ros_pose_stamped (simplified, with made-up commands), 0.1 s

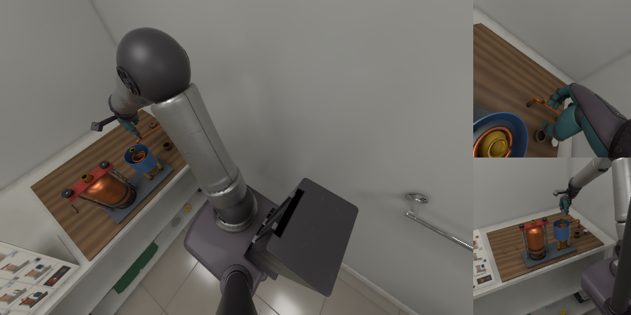R 616 -17 988, 0 0 -100, 100 -7 0, 34, tips 15 22 124, 24 71 125, 6 71 125, -10 40 66, -21 39 60. Base. Camera -18 99 1548, 30 -42 -86, -81 -58 0
pose: {position: {x: 0.6160, y: -0.0170, z: 0.9877}, orientation: {x: -0.731, y: -0.682, z: 0.002, w: 0.000}}
gripper: {position: 0.0340}
thumb: {thumb_x: 0.0149, thumb_y: 0.0222, thumb_z: 0.1242}
index: {index_x: 0.0240, index_y: 0.0712, index_z: 0.1252}
middle: {middle_x: 0.0063, middle_y: 0.0714, middle_z: 0.1249}
ring: {ring_x: -0.0100, ring_y: 0.0402, ring_z: 0.0659}
little: {little_x: -0.0210, little_y: 0.0393, little_z: 0.0596}
base: {forward: 0.0000, left: 0.0000, turn_left: 0.000}

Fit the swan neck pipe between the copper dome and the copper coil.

pose: {position: {x: 0.6663, y: -0.0624, z: 0.9409}, orientation: {x: -0.716, y: -0.698, z: -0.002, w: 0.000}}
gripper: {position: 0.0338}
thumb: {thumb_x: 0.0148, thumb_y: 0.0225, thumb_z: 0.1242}
index: {index_x: 0.0240, index_y: 0.0711, index_z: 0.1252}
middle: {middle_x: 0.0063, middle_y: 0.0722, middle_z: 0.1249}
ring: {ring_x: -0.0101, ring_y: 0.0395, ring_z: 0.0652}
little: {little_x: -0.0214, little_y: 0.0392, little_z: 0.0590}
base: {forward: -0.0001, left: 0.0000, turn_left: 0.000}
